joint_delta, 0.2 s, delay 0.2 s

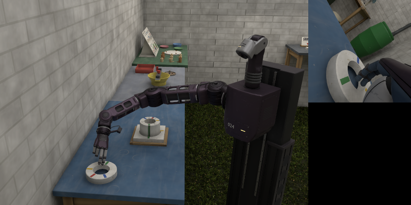R joints 73 60 -88 51 144 -53 -99, 580 -386 40, 33 5 -94, 47 86 21, 44, tips 12 11 104, 20 68 105, 5 68 105, -8 34 55, -18 33 50. Torso joints 625. Base. Camera 1119 656 807, -58 -72 -39, -78 63 0

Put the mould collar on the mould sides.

R470484514475509505471499t500500500i500499499m500501500r500500499l500500500
